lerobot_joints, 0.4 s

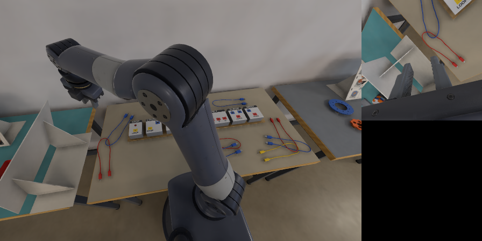R joints -47 32 61 3 66 75, 444 434 375, 20 29 -94, -44 -83 -35, 32. Torso joints 574. Base. Head -10 54. Camera 13 142 770, 58 -10 -81, -18 -98 0
{"j1.pos": -47.3, "j2.pos": 31.8, "j3.pos": 61.4, "j4.pos": 3.2, "j5.pos": 66.4, "j6.pos": 75.1, "grip.pos": 29, "t1.pos": 573.7, "forward.pos": 0.0, "left.pos": 0.0, "turn_left.pos": 0.0, "pan.pos": -10.1, "tilt.pos": 54.0}

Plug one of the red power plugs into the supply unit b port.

{"j1.pos": -34.1, "j2.pos": 30.4, "j3.pos": 62.6, "j4.pos": 11.1, "j5.pos": 74.0, "j6.pos": 68.1, "grip.pos": 29, "t1.pos": 573.7, "forward.pos": 0.0, "left.pos": 0.0, "turn_left.pos": 0.0, "pan.pos": -10.0, "tilt.pos": 54.1}
